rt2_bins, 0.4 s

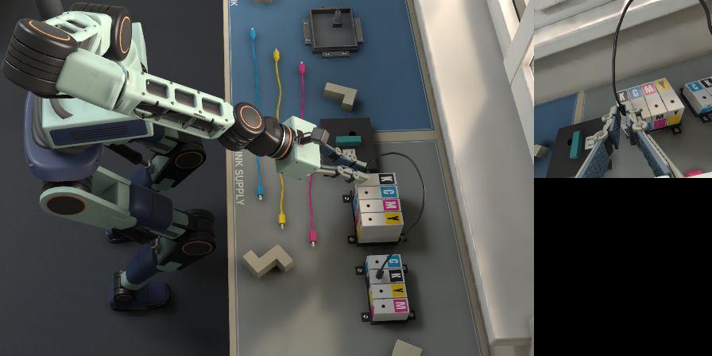R 491 -320 110, 80 -7 -60, -11 -99 -4, 11. Base. Camera 196 -1036 1275, 9 53 -84, 99 -16 0

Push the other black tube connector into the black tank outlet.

0 128 128 119 128 128 128 255 128 128 128
